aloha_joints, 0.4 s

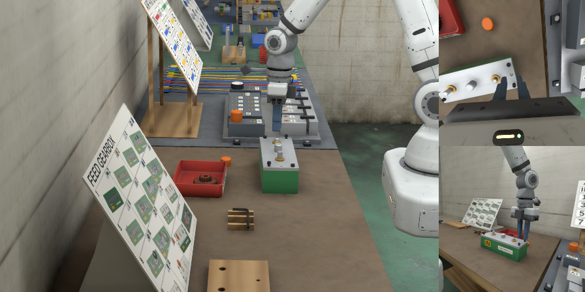R joints 25 19 125 0 36 -21, 439 -174 103, 1 0 -100, -7 -100 0, 21. Torso joints 525. Base. Camera 408 1660 672, 9 -94 -33, -99 -10 1
[0.432, 0.328, 2.175, 0.004, 0.634, -0.365, 0.19, 0.525, 0.000, 0.000, 0.000]

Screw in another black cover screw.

[0.442, 0.318, 2.199, -0.004, 0.625, -1.320, 0.19, 0.525, 0.000, 0.000, 0.000]
